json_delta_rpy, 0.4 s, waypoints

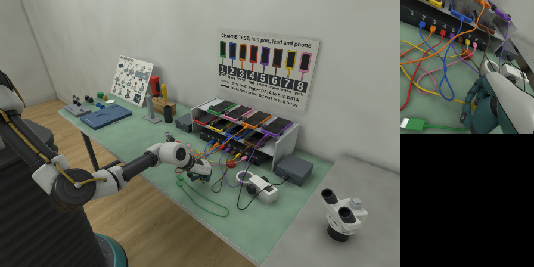R 439 -529 777, 7 12 -99, 83 -56 0, 0, tips 18 38 106, 19 53 108, 7 43 70, -10 40 63, -21 40 56. Base. Camera -155 -947 1442, 70 48 -52, 54 -84 -4

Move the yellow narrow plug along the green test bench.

{"arm": {"position": {"x": -10.6, "y": 21.2, "z": 14.2}, "rotation": {"roll": 0.3, "pitch": -0.5, "yaw": -18.0}, "thumb": {"thumb_x": 0.2, "thumb_y": 3.1, "thumb_z": -1.4}, "index": {"index_x": 0.2, "index_y": -3.1, "index_z": -1.7}, "middle": {"middle_x": -0.1, "middle_y": -0.2, "middle_z": 0.4}, "ring": {"ring_x": -0.1, "ring_y": 0.0, "ring_z": -0.1}, "little": {"little_x": 0.3, "little_y": 0.1, "little_z": -0.1}}, "base": {"forward": -0.2, "left": 0.1, "turn_left": 0.0}}
